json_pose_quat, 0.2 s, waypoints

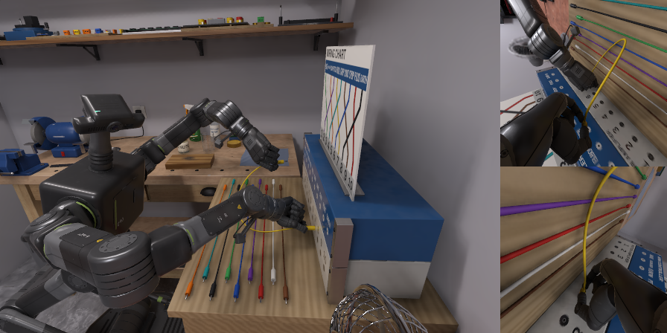R 709 -68 37, 90 -13 -42, 0 95 -31, 1, tips 19 35 107, 18 57 108, 7 45 63, -10 43 56, -22 42 51. L 623 85 175, 76 32 -56, -17 94 30, 1, tips 17 -35 106, 18 -57 108, 6 -45 62, -10 -43 55, -22 -42 50. Base. Camera 612 -694 513, -9 91 -41, 100 8 -4
{"right": {"position": [0.709, -0.068, 0.037], "rotation": [0.521, -0.085, 0.839, -0.133], "gripper": 0.001, "thumb": [0.019, 0.035, 0.107], "index": [0.018, 0.057, 0.108], "middle": [0.007, 0.045, 0.063], "ring": [-0.010, 0.043, 0.056], "little": [-0.022, 0.042, 0.051]}, "left": {"position": [0.623, 0.085, 0.175], "rotation": [0.435, -0.009, 0.883, 0.177], "gripper": 0.001, "thumb": [0.017, -0.035, 0.106], "index": [0.018, -0.057, 0.108], "middle": [0.006, -0.045, 0.062], "ring": [-0.010, -0.043, 0.055], "little": [-0.022, -0.042, 0.050]}, "base": [0.000, 0.000, 0.000]}

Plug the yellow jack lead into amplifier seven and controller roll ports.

{"right": {"position": [0.708, -0.068, 0.039], "rotation": [0.522, -0.084, 0.838, -0.133], "gripper": 0.000, "thumb": [0.019, 0.054, 0.095], "index": [0.023, 0.037, 0.094], "middle": [0.007, 0.044, 0.063]}, "left": {"position": [0.622, 0.086, 0.175], "rotation": [0.433, -0.011, 0.883, 0.180], "gripper": 0.000, "thumb": [0.018, -0.043, 0.102], "index": [0.019, -0.050, 0.105], "middle": [0.006, -0.044, 0.063], "ring": [-0.010, -0.041, 0.057]}}
